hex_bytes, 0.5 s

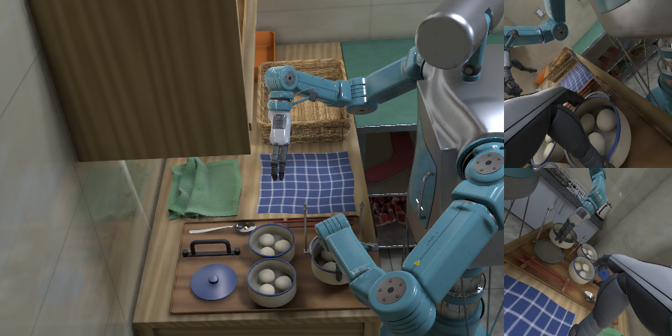R 9 1048 1316, 0 100 0, -20 0 -98, 96, tips 15 -33 109, 21 126 110, 4 126 112. L 124 1149 1052, 0 100 2, -2 2 -100, 96, tips 15 20 119, 22 -112 121, 4 -109 123. Base. Camera 1221, -5 63 78, 100 7 0

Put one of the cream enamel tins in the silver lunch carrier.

8008008008008008000008008008008008008008008008008025D280584F80C802000800800800800800800800800800800800800
